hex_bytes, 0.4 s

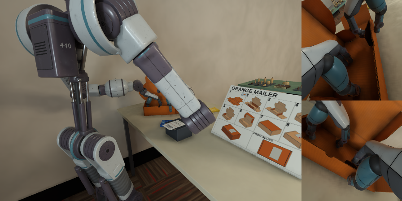R 118 439 1153, 1 100 0, 7 0 100, 19, tips 19 39 151, 30 76 152, 6 81 153. L -9 459 1242, 0 100 2, -94 1 -34, 76, tips 20 -9 153, 30 -106 155, 6 -104 154. Base. Camera 481, -3 29 96, 100 9 0

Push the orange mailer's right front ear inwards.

8357E8802800800800FEA8128657E08007B57EE8007AE7F68008008008008008007F47F884C7FF7FE7D67FC7FD7DF7FE800800800
